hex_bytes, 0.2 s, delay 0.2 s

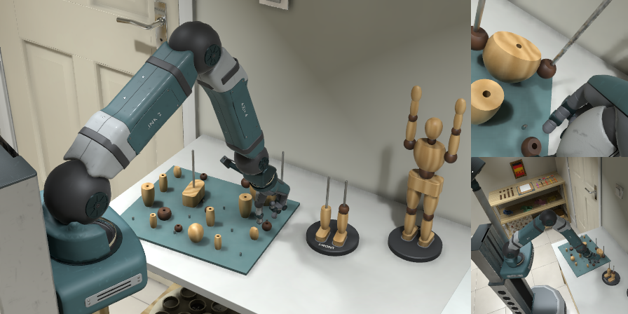R 82 1146 1528, -16 99 -2, 77 14 63, 18, tips 15 23 124, 15 70 125, 6 43 74. Camera 1194, 0 54 84, 100 0 0

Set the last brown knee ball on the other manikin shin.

7FF80682E800800800CEA800800800800800800800800800
